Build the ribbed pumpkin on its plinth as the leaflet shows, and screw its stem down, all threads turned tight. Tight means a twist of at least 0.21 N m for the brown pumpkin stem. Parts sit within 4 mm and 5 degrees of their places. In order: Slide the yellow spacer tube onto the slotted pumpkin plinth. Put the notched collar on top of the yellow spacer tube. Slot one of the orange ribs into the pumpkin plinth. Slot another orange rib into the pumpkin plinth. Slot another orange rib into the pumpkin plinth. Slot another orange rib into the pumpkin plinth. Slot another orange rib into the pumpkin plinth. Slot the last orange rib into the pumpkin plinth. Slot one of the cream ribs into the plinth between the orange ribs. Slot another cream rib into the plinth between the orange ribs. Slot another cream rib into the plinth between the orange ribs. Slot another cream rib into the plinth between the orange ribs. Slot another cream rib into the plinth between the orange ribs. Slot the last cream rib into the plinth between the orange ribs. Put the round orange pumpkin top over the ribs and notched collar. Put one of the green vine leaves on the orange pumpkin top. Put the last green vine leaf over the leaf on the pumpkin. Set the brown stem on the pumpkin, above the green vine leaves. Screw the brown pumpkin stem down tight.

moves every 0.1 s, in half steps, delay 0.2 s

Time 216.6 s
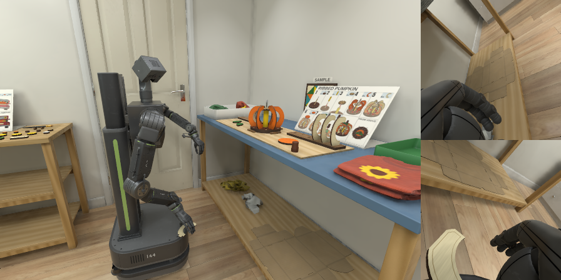C517 R464706489505600497587495450081t513490603i518587605m504588605r490590602l477586587e414615451 L477627597500600500428500569018t513476604i520445606m506446605r492466555l482467550e402549641

R509450483508500514500
R526438462515500526500e501480426
R549428439523500543500e527476398
R565422421530498555500e559470383
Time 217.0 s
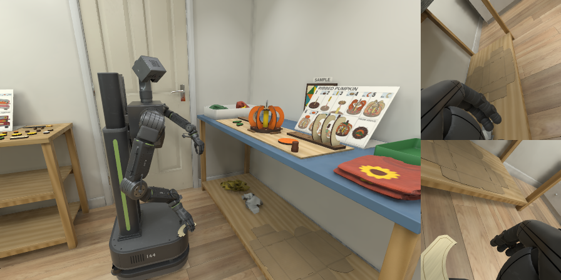C517 R465700487500600500587500450081t513490603i518587605m504588605r490590602l477586587e412614447 L477627597500600500428500569018t513476604i520445606m506446605r492466555l482467550e402549641

R575418414535496561500e585464381
R579416416537494565500
R574420432538496569500e620458410
R564428453540500571500e634454429
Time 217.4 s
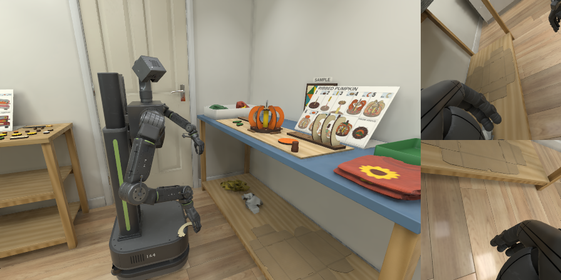C517 R475687474468593518581537454081t513490603i518587605m504588605r490589602l477586587e419609428 L477627597500600500428500569018t513476604i520445606m506446605r492466555l482467550e402549641

R549440488540506571500e635460459
R533452520540512571500e623472488
R517464555541516569500e608490518
R506474579542518567500e594500536
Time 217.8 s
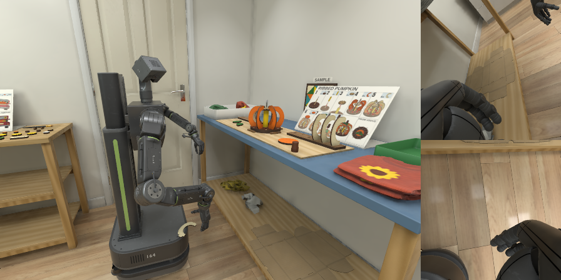C517 R484675468434565538557576468081t513490603i518587605m504588605r490589602l477586587e441602415 L477627596500600500428500569018t513476604i520445606m506446605r492466555l482467550e402549641

R499482590542520564500e582508547
R497486588538520559500e569510553
R498490570531516547500e551510546
R500494548522512531500e535506536
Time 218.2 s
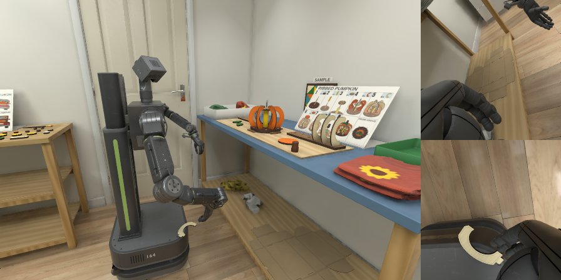C517 R484669483421522557518597487081t513490603i518587605m504588605r490589602l477586587e458601419 L477627597500600500428500569018t513476604i520445606m506446605r492466555l482467550e402549641

R498498527512508516500
hold
hold
R500500500500500500500
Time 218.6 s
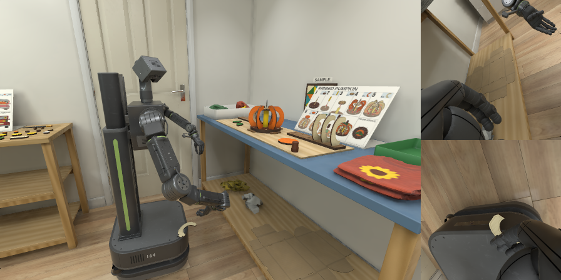C517 R484667491423500564500600500081t513490603i518587605m504588605r490589602l477586587e465602426 L477627597500600500428500569018t513476604i520445606m506446605r492466555l482467550e402549641

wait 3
Rr500498500
Ri501502500m500501500r500481501l500494503
Ri502502499m501501500r500455488l503471504
Rr501449467l506450488
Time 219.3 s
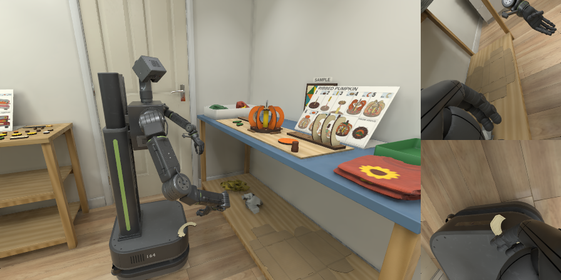C517 R484667492423500564500600500081t513490603i518587605m504588605r490589602l477586587e465602426 L477627597500600500428500569018t513476604i520445606m506446605r492466555l482467550e402549641

Rr502465454l505453464
Ri501500500m501500500l504475462
Ri501500500r501498486l501496474
Rl500501493
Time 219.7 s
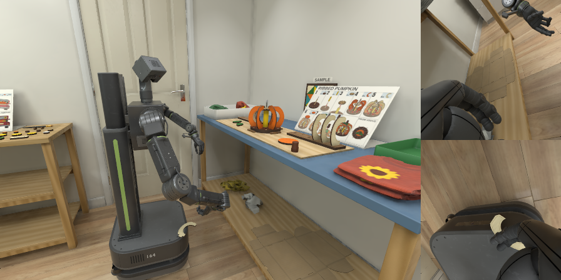C517 R484667491423500564500600500081t513490603i519589604m505589605r491535573l482537577e465602426 L477627597500600500428500569018t513476604i520445606m506446605r492466555l482467550e402549641

Rr500500498l501500498
R499504498r500500498l500500498 L499504498
R499516498t500499500l500500498e501516502 L499516498e500518500
R500532500r500500499e501532502 L499532498e500534500
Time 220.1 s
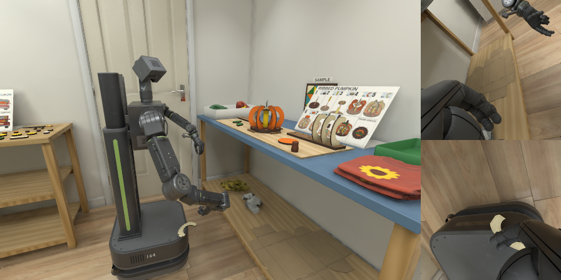C517 R484667491423500564500600500081t513490603i520589604m505589605r492534557l482532552e465602426 L477627597500600500428500569018t513476604i520445606m506446605r492466555l482467550e402549641

R500546500l500501499e501546502 L500546500e503546500
R500558500e501554507 L500558500e506550501
R497556500e501554504 L500556500e504552499
R497556500e501552504 L499554498e503552500
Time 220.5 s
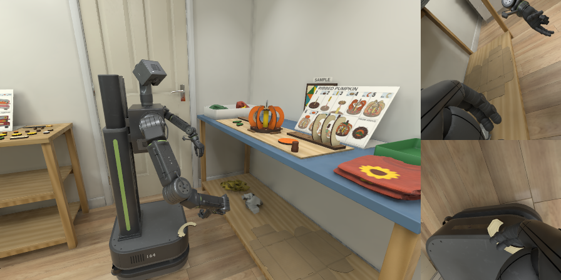C517 R484673491423500564500600500081t513489603i520589604m505589605r492534556l482533550e466607426 L477633596500600500428500569018t513476604i520445606m506446605r492466555l482467550e402554641

R499548498e500548500 L499548498e500550500
R500548500e501548502 L499546498e500548500
R500544500e502548499 L498544501e500548500
R500548500e501550502 L498548501e500548500
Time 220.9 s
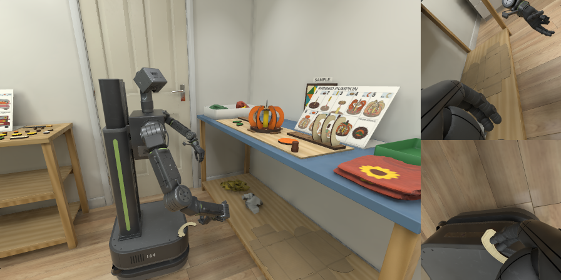C517 R484683491423500564500600500081t513489603i520589604m505589605r492534556l482533550e466616427 L477643596500600500428500569018t513476604i520445606m506446605r492466555l482467550e403563641

R499546498e500550500 L500546500e500548500
R499548498e501550502 L499548498e502550499
R500546500e500548500 L499546498e500548500
R500548500e501548502 L499548498e500548500
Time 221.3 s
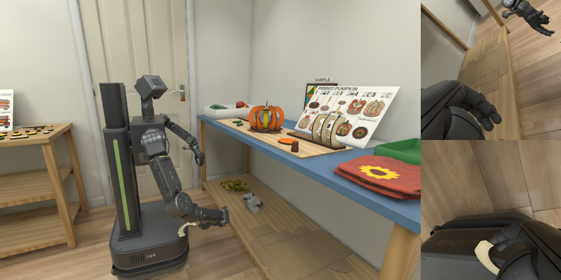C517 R484692491423500564500600500081t513489603i520589604m505589605r492534556l482533550e466625427 L477652597500600500428500569018t513476604i520445606m506446605r492466555l482467550e403572641

R500546500e500548500 L500544500e500548500
R499544498e500548497 L500542500e500548500
R499536498e500546490 L500534500e496546501
R500522500e499532493 L499522498e496532501
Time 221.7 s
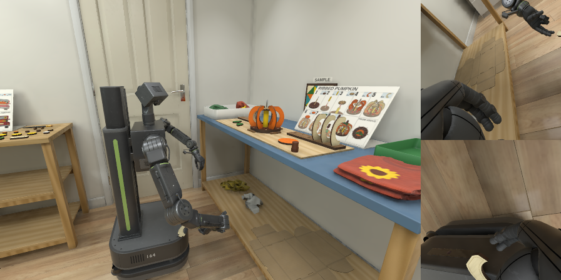C517 R484700491423500564500600500081t513489603i520589604m505589605r492534556l482533550e466634427 L477660596500600500428500569018t513476604i520445606m506446605r492466555l482467550e403580641

hold
hold
hold
hold
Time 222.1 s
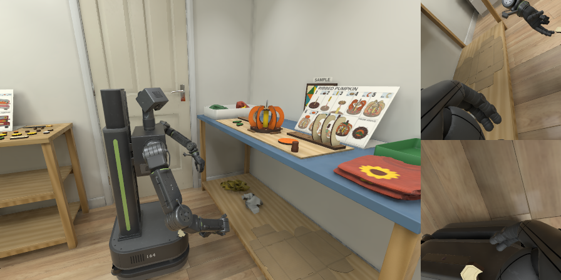C517 R484704491423500564500600500081t513489603i520589604m505589605r492534556l482533550e465640426 L477664596500600500428500569018t513476604i520445606m506446605r492466555l482467550e402586641

R494510505t500503501i500493501m500498500
R489520509t500508501i500487501m500492499e506504511
R483528513500498500500t500511501i500485501m500489500e510502513
R479526516t500512500i500487500m500488500e511500511
R478520517t500512500i500487500m500487500e508500507
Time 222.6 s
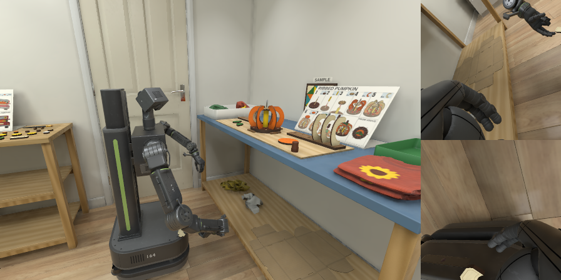C517 R483706493423500564499600500075t513494604i520579605m505584605r492534556l482533550e466640427 L477664596500600500428500569018t513476604i520445606m506446605r492466555l482467550e402586641

R478512517t500512500i500488500m500488500e504500502
R478504517t500514500i500488500m500488500e503498498
R478500517t500512500i500495500m500488500e502496496
R479500516t500511500i500495500m500489500e503496498
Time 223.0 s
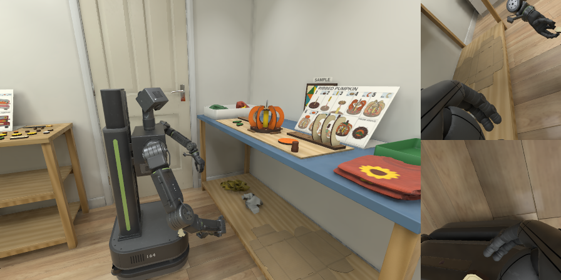C517 R479710496422500563500600500045t513509604i520564605m505569605r492534556l482533550e467640428 L477664596500600500428500569018t513476604i520445606m506446605r492466555l482467550e402586641

R481500515t500501500i499498500m500499500e503496498
Rt501506499i499493499m500497499r500500498l500500499
R492500503t500502500i500498500m500498500r500501500l500499500
Rt500504500i500499500m500497500r500501500
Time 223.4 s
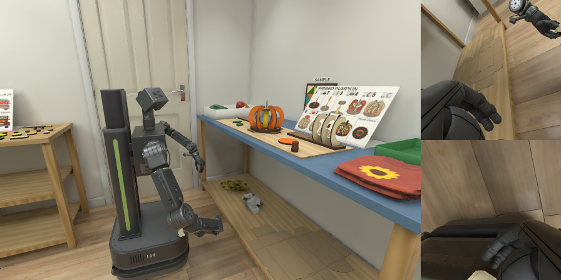C517 R475710499422500563500600500028t513519605i520558605m505560605r492534556l482533550e468640428 L477664596500600500428500569018t513476604i520445606m506446605r492466555l482467550e402586641

Rt500509498i500497499m500494499r500500499l501500499
Rt500501500i500501500m500499500r500499500l501500500
hold
Rr500500501l500500501
